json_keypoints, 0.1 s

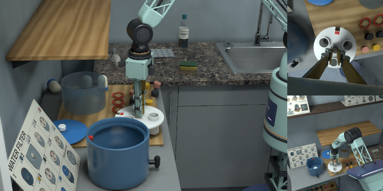R 768 192 105, 0 0 -100, -35 -94 0, 17. Camera 837 1749 946, -5 -89 -45, -100 5 0
{"arm": {"points": [767.7, 192.0, 224.7, 774.0, 209.3, 104.7, 761.3, 174.6, 104.7]}}

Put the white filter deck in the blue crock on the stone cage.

{"arm": {"points": [769.1, 197.0, 263.3, 772.6, 206.5, 143.3, 765.6, 187.5, 143.4]}}
